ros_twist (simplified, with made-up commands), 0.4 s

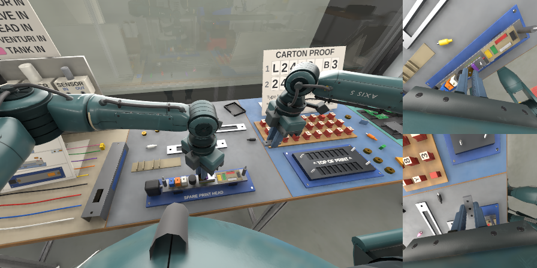R 419 -288 926, 0 0 -100, -100 -1 0, 17. L 361 -48 884, 0 1 -100, -79 -62 0, 11. Base. Head -8 45. Camera 110 -11 1301, 70 -10 -71, -14 -99 0

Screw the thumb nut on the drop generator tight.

right_twist: {linear: {x: 0.000, y: 0.000, z: 0.000}, angular: {x: 0.00, y: 0.00, z: 0.00}}
right_gripper: {position: 0.000}
left_twist: {linear: {x: 0.000, y: 0.000, z: 0.000}, angular: {x: 0.00, y: -0.01, z: 2.22}}
left_gripper: {position: 0.011}
cmd_vel: {linear: {x: 0.000, y: 0.000}, angular: {z: 0.000}}
head: {pan: 0.00, tilt: 0.00}
